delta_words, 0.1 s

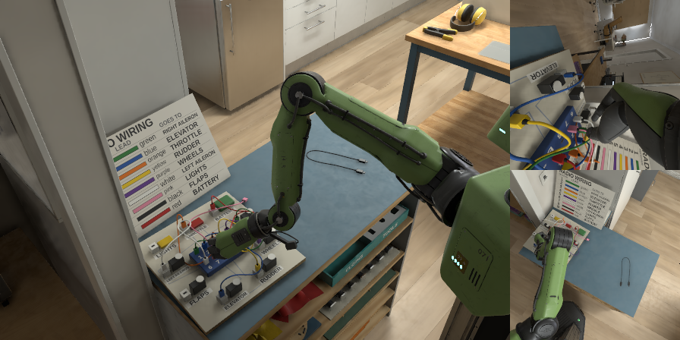R -135 957 794, -51 70 51, -74 -4 -67, 6, tips 15 32 125, 15 62 126, 6 43 74, -10 40 66. Base. Camera 1941, -3 66 75, 100 4 0

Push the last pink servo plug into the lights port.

R right 1 up 3 open 1t500500500i500500500m500500500r500500500 B500500500
